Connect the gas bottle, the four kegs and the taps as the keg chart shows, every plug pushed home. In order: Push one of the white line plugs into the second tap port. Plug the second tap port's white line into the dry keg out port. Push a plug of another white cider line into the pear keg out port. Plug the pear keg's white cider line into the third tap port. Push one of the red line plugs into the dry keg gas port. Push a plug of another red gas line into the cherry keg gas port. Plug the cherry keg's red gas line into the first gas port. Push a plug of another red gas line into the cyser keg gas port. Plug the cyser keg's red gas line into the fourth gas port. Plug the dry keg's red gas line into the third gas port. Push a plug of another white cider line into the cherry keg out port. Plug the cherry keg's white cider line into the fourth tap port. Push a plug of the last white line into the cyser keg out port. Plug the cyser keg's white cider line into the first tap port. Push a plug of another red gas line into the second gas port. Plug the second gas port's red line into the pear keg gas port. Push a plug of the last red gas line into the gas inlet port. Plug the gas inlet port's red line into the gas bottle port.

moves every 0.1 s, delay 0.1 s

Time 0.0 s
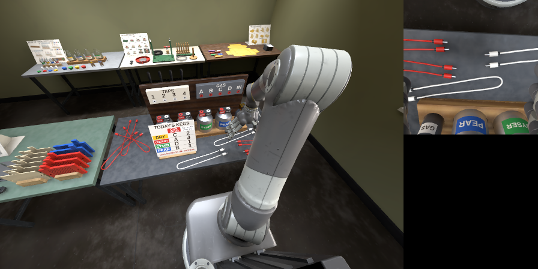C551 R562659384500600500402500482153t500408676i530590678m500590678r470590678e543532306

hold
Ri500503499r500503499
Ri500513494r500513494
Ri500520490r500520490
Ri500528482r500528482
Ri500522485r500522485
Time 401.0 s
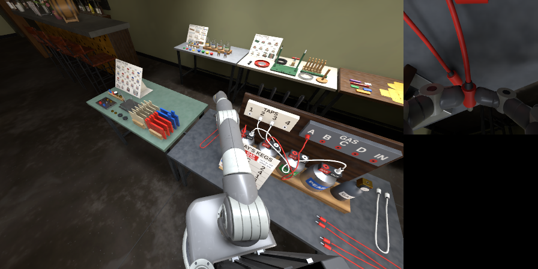C551 R560712461538592508478500598011t500480658i530595677m500514661r470601674e530615363

hold
hold
hold
hold
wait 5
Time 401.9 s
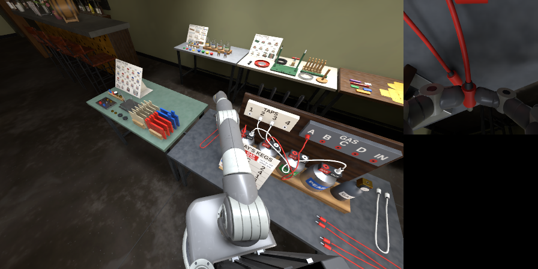C551 R560712461538592508478500598011t500481657i530595677m500514661r470601674e530615363

hold
hold
hold
hold
hold
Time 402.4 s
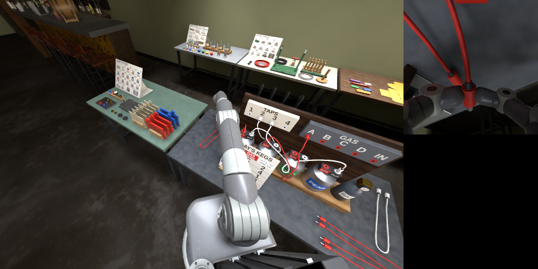C551 R560712461538592508478500598011t500481657i530595677m500514661r470601674e530615363

hold
hold
hold
hold
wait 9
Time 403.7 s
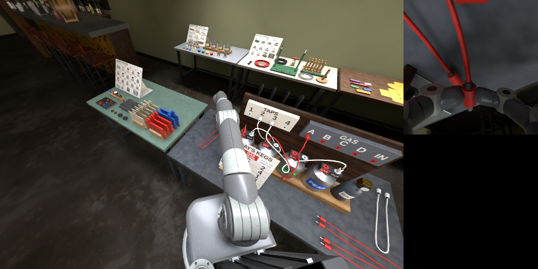C551 R560712461538592508478500598011t500481657i530595677m500514661r470601674e530615363

hold
hold
hold
hold
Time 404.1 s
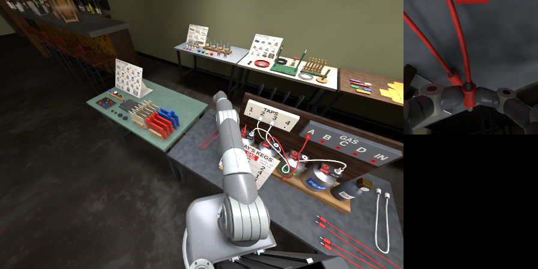C551 R560712461538592508478500598011t500481657i530595677m500514661r470601674e530615363

hold
hold
hold
hold
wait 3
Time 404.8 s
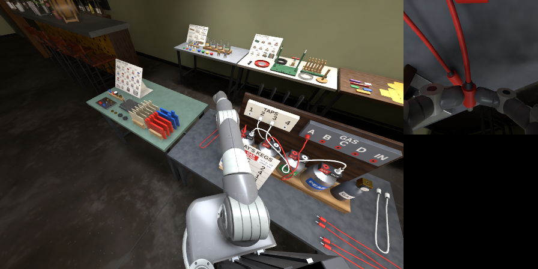C551 R560712461538592508478500598011t500481657i530595677m500514661r470601674e530615363

hold
hold
hold
hold
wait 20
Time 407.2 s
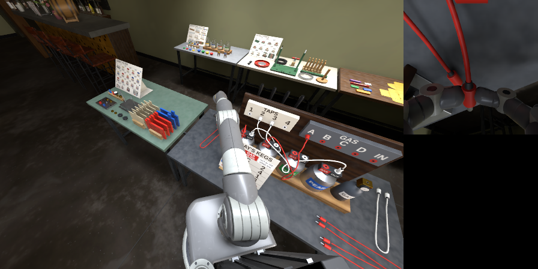C551 R560712461538592508478500598011t500481657i530595677m500514661r470601674e530615363

hold
hold
hold
hold
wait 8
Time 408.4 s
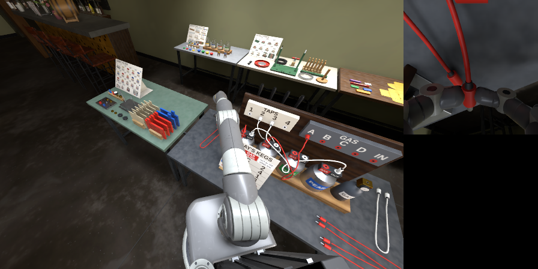C551 R560712461538592508478500598011t500481657i530595677m500514661r470601674e530615363

hold
hold
hold
R487497503500499500500
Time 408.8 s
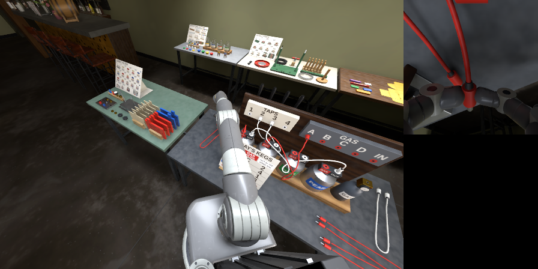C551 R560712461538592508478500598011t500481657i530595677m500514661r470601674e530615363

R475495506500497500500
R469495506500497500500
R470495506500497500500
R471495506500497500500
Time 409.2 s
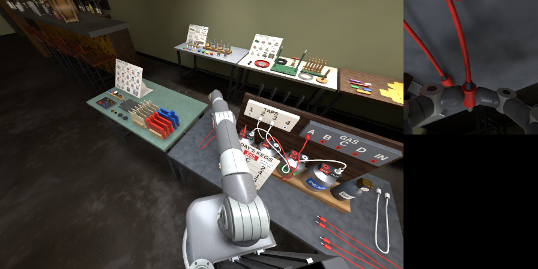C551 R550710464538592510475500597011t500481657i530595677m500514661r470601674e526617363

R471495506500497500500
R471495503500497500500
R473493501500498500500
R473492499500498500500
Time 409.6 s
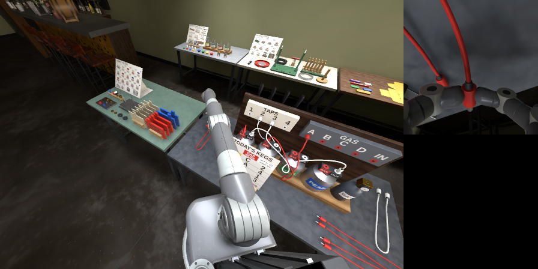C551 R537708466538592511470500596011t500481657i530595677m500514661r470601674e520621362

R473493499500498500500
R472493499500498500500
R473493499500498501500
R473492499500497501500
